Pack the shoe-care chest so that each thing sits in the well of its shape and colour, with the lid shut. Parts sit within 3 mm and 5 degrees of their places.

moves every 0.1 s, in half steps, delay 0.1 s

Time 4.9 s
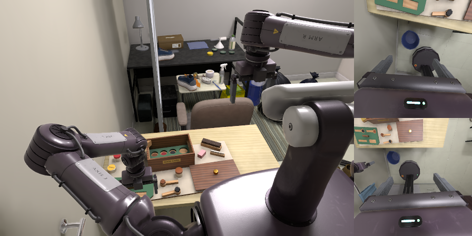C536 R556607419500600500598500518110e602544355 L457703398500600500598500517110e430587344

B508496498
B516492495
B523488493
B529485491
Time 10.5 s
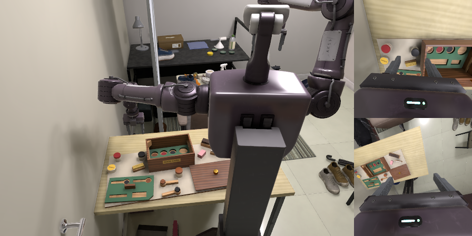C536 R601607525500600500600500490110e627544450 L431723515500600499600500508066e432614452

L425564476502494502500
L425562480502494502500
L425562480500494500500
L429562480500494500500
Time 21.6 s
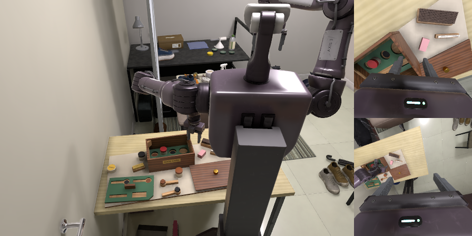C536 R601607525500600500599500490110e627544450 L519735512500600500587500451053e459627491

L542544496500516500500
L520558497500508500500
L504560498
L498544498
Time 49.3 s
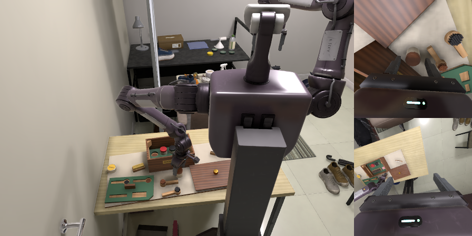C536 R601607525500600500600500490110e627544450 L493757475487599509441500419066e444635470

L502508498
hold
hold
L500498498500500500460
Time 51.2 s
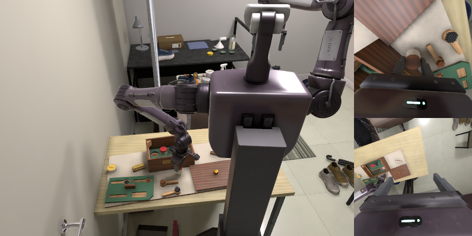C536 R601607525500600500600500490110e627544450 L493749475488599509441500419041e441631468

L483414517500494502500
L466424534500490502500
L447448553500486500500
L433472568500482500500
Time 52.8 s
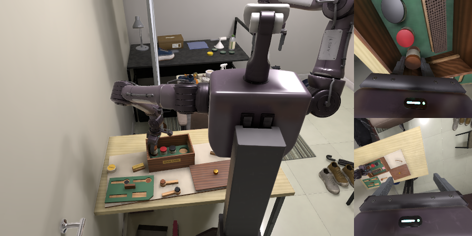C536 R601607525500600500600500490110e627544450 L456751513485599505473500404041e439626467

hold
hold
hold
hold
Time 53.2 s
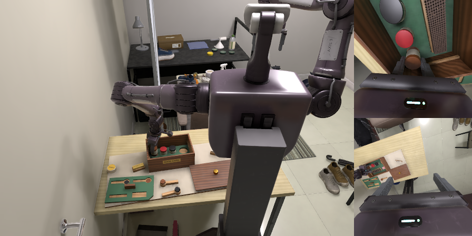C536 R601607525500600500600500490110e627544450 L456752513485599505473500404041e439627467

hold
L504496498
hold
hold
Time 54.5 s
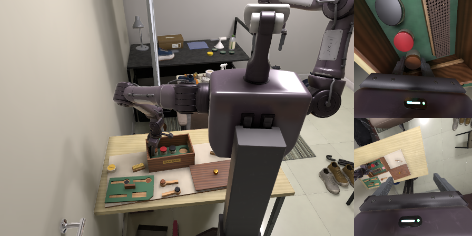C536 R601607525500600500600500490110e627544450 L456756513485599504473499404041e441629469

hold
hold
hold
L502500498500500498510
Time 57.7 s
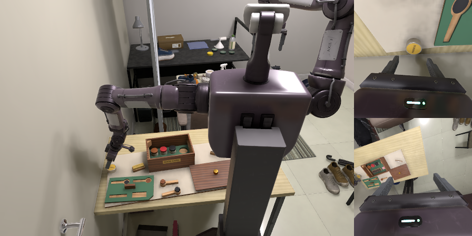C536 R601607525500600500600500490110e628544450 L395749487458591505490500401076e431619447

L502508498
L502522498
L502538498
L502548498498500502483
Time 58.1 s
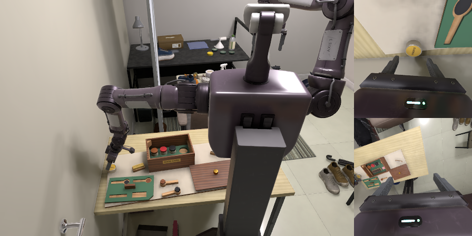C536 R601607525500600500600500490110e627544451 L395753487458591504490500401076e432621448

L504540498
L504526498
L502510496502500500500
L502500496
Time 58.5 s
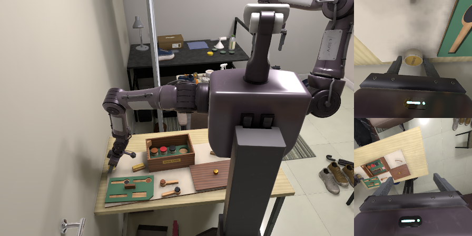C536 R601607525500600500600500490110e627544450 L396761487458591504490499401059e434628455

hold
L502496500500500500460
L502498500500500500460
L502498498500500500490
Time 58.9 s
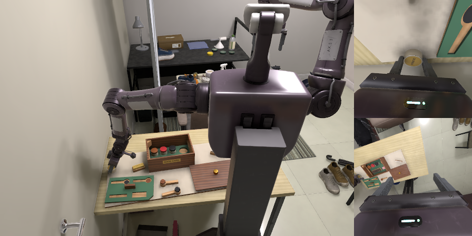C536 R601607525500600500600500490110e627544450 L396761487458591504490500401050e434628455

L500498498500500500490
L500498498500500500490
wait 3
L502498498
hold
hold
L502490498
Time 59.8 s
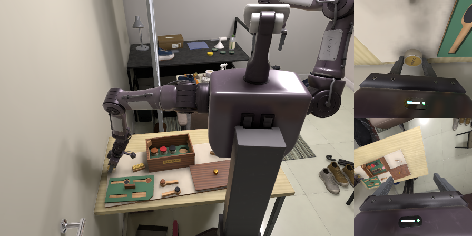C536 R601607525500600500600500490110e627544450 L396761487458591504490500401049e434628455

L506478500500502500500
L516454505500512500500
L532432508500522500500
L551422515500534500500
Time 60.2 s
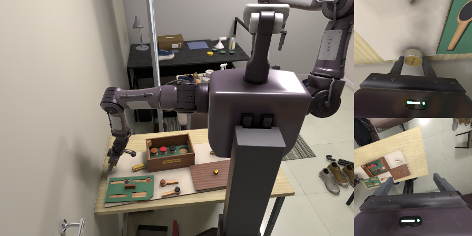C536 R601607525500600500600500490110e627544450 L397756487458591506486500401049e433624451

L567424523500544500500
L575428526500550500500
L580436528500552500500
L586450530502556500500
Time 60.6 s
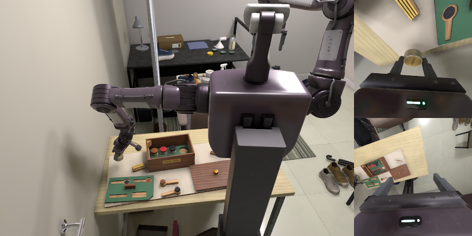C536 R601607524500600500600500490110e627544450 L410740492462591518456499410049e429613437

L590466531502562500500e498490470
L594482531500564500500
L598492533500564500500
L598500529500564500500
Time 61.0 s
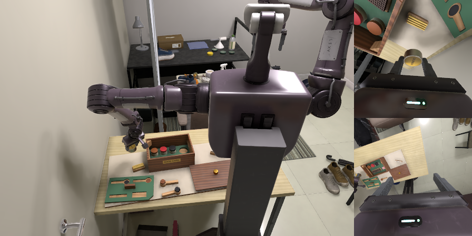C536 R601607525500600500600500490110e627544451 L430732500474590534420500439049e429609430

L598500531500564498500
L598498527500564498500
L600496527500564500500
L597498525500562500500
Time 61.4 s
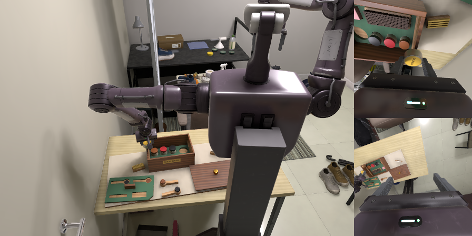C536 R601607525500600500600500490110e627544451 L452732506494591542401500484049e429611434

L597498525500562500500
L597498525500564500500
L597500525500564500500
L597510523500562498500
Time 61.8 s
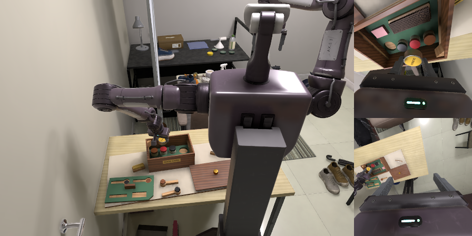C536 R601607525500600500600500490110e627544451 L473732512514591540406500533049e430615442

L593522523500560498500
L583544520500556500500e528542581
L571562514502548500500e536546582
L549570509502532500500e538546568
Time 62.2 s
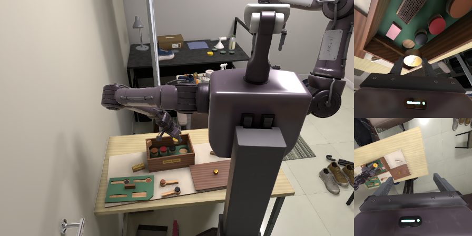C536 R601607525500600500600500490110e627544451 L494738518531591529431501572049e434624457

L528568503500518500500
L514546499500508500500
L504524496
L500508496
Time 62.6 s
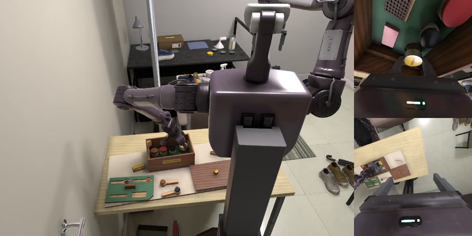C536 R601607525500600500600500490110e627544450 L501752520536591523444501583049e441632467

hold
hold
hold
L500500500
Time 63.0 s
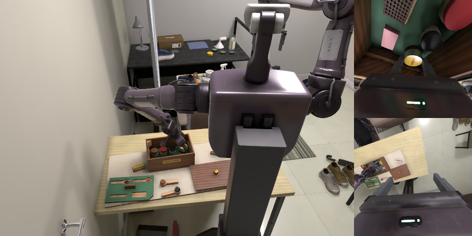C536 R601607525500600500600500490110e627544450 L501753519535591523444501583049e441633468

L500502500502500502500
L500510498
L502516496
L502520496
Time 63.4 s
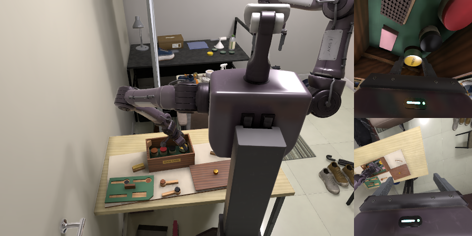C536 R601607525500600500600500490110e627544450 L501755520535591524444499583049e442634468

L502518498
L500512498
L500506498
hold
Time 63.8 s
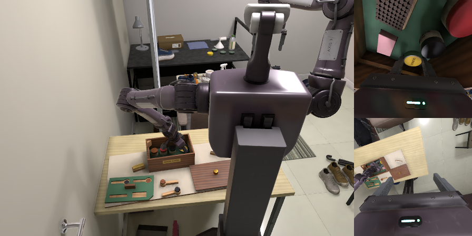C536 R601607525500600500600500490110e627544450 L501759519535591524444500583049e443636469

hold
L502500498500500500514
hold
hold
hold
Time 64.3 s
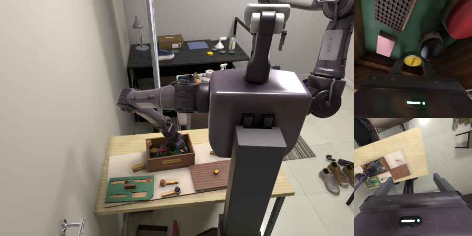C536 R601607525500600500600500490110e627544450 L501759519535591524444500583049e444636469

hold
hold
L502492498
L502482498
L502464498
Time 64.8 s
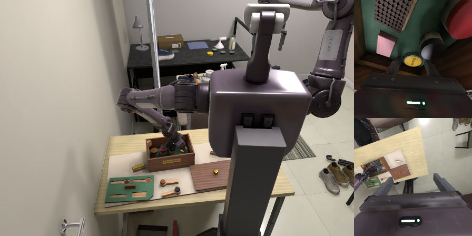C536 R601607525500600500600500490110e627544450 L501759519535591524444500583063e443636469

L502438498
L500422498
L500416498
L496428492500494502500
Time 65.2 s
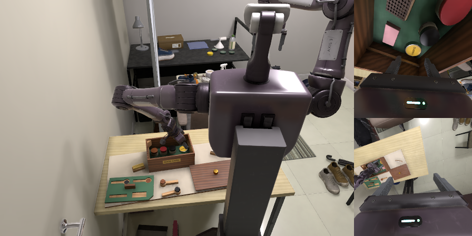C536 R601607525500600500600500490110e627544450 L501747519535591524444500583063e439629465

L485452483498482502500
L468474472496466504474
L452490458494452506500
L441498447492442506500
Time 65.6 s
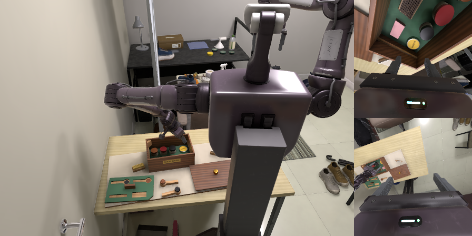C536 R601607525500600500600500490110e627544450 L496736516529592528432499574063e434623457

L435500441490436505500
L435500439490434505500
L435500439490434505500
L437500439490434503500
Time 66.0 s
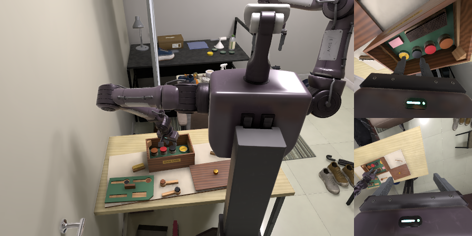C536 R601607524500600500600500490110e627544450 L482735504511594531406500534037e431618446

L437500439488434501500
L437500439488436501500
L437500437490436499500
L439500435490434497500e498480462
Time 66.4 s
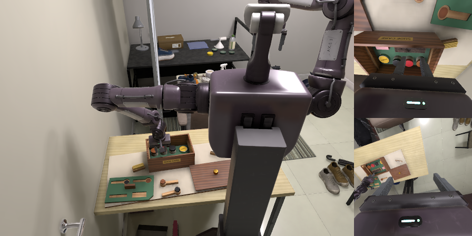C536 R601607525500600500600500490110e627544451 L467736491496597524401500484037e430613438

L441500437490434495500e500484464
L441500437490434495500e500486466
L441500435490434495500e502484466
L441498437494434492500e504480466
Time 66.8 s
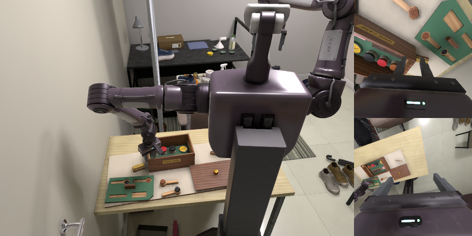C536 R601607525500600500600500490110e627544451 L453736477490599513422500438037e429609430

L443500437493436490500e504478468
L443508439495436490500e505486474
L443522439495434490500e503496484
L447542441495440490500
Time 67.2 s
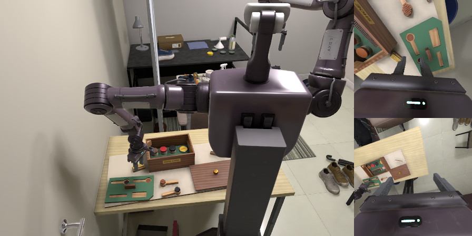C536 R601607525500600500600500490110e627544451 L440737464493600504462501408037e430604422

L453560452500446492500
L466558466500460494500
L483536479500478496500e496516540
L495516488500492500500
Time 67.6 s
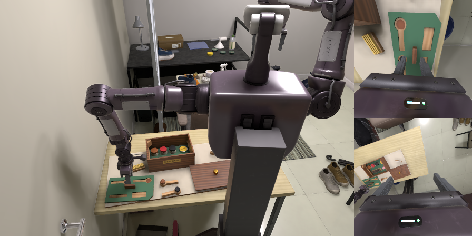C536 R601607525500600500599500490110e626545451 L429749453500600500501500400037e430608426

hold
hold
L502498498
hold
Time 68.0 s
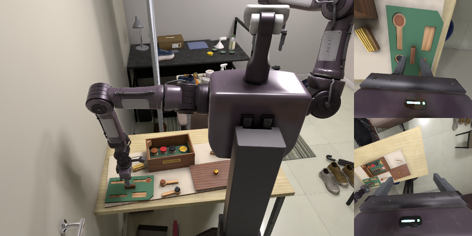C536 R601607525500600500600500490110e627544450 L428751452500600500505500400037e430609429

hold
hold
L502500500
hold
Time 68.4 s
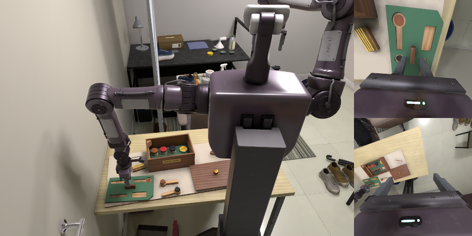C536 R601607525500600500600500490110e627544451 L428751452500600500505500400037e430609430

hold
hold
hold
L502506498
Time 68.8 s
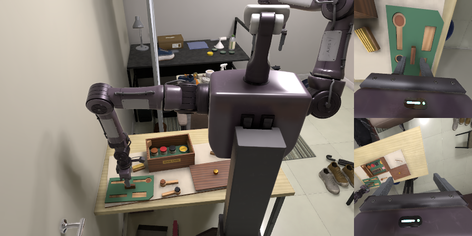C536 R601607525500600500600500490110e627544450 L428751452500600500505500400037e429609430

L502518498
L502534498500498500500
L502544500500498500484
L502536498
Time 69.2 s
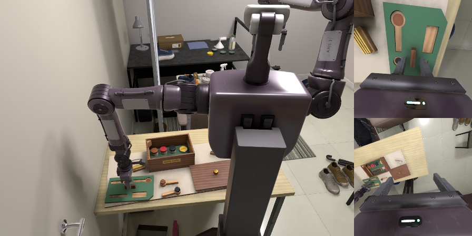C536 R601607525500600500600500490110e627544451 L428757452500600500506500400037e429612434

L502522498
L502508496502500500500
L504500496
hold
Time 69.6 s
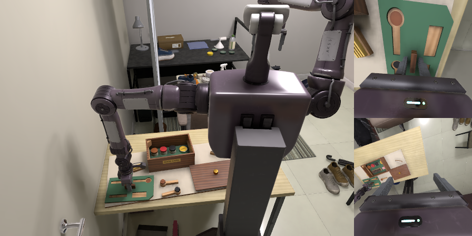C536 R601607525500600500600500490110e627544450 L428762452500600500506500400023e430617440

L502498500500500500479
hold
hold
hold
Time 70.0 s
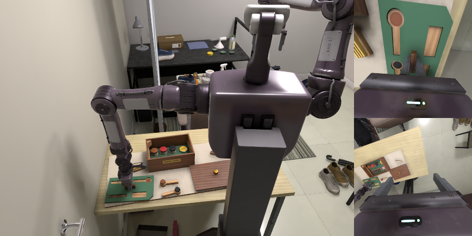C536 R601607525500600500600500490110e627544450 L429762452500600500506500400014e430617440

hold
hold
L500490498
L502478498500502500500
L506452502500508500500
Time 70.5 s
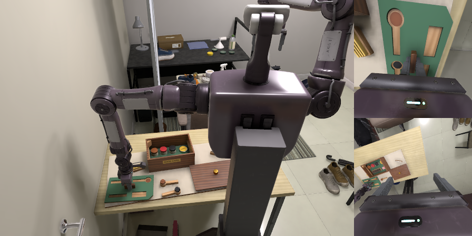C536 R601607525500600500600500490110e627544451 L428760452500600500506500400013e430616439

L512426507500516500500
L521412519500532500500e503444448
Re496502504 L532412528500548500500e508450456
L538418536500558500500
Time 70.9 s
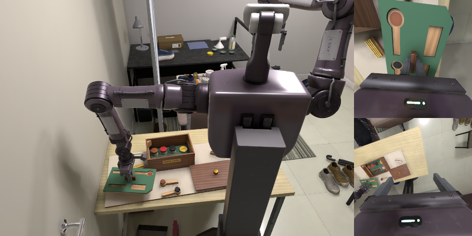C536 R601607524500600500600500490110e627544451 L432744456500600500486500401013e430606428

L540428540500564500500
L538452540500566500500
L538478540500564500500
L540492540502564500500
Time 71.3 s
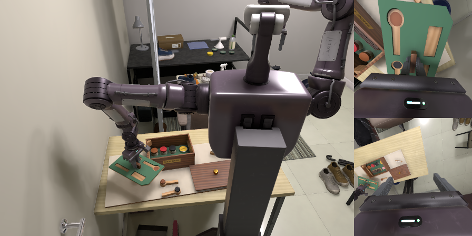C536 R601607525500600500599500490110e627545451 L440732465500600500441500419013e431599423

L542496540502566500500
L542498538500564500500
L542498540500564500500
L542498540500564500500
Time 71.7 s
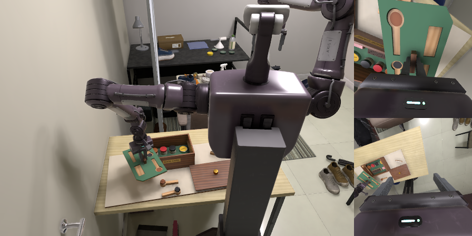C536 R601607525500600500600500490110e627544451 L449731474500600500409500458013e430603429

L540498538500564500500
L540496538500564500500
L540496540502566500500
L540496540502566500500
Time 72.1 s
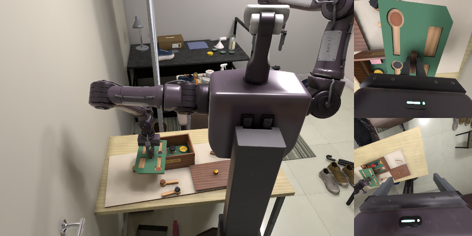C536 R601607525500600500600500490110e627544450 L458731483500600500400500508013e430609436

L540498538500564500500
L540498538500564500500
L540496540500564500500
L540496540500564500500
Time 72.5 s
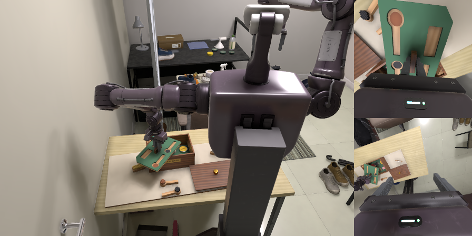C536 R601607525500600500600500490110e627544450 L466732492500600500417500556013e430616444

L540496538500566500500
L540496538502566500500e514526543
L538498538502562500500e516522545
L534496534500556500500e516518543
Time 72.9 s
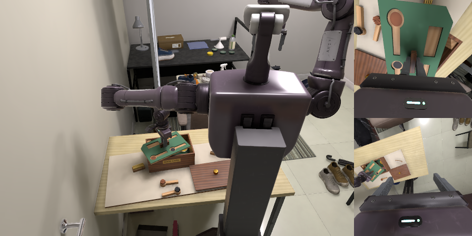C536 R601607525500600500600500490110e627544450 L475732502500600500455500589013e433622452

L529498524500546500500
L519500517500528500500
L508504506500514500500
hold
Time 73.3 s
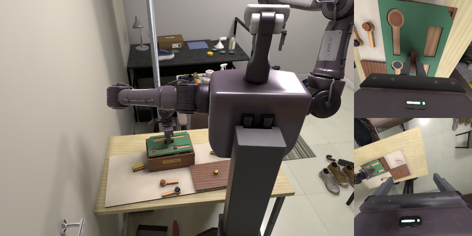C536 R601607525500600500600500490110e627544450 L480732507500600500483500598013e436626459

L502498496
hold
hold
hold
hold
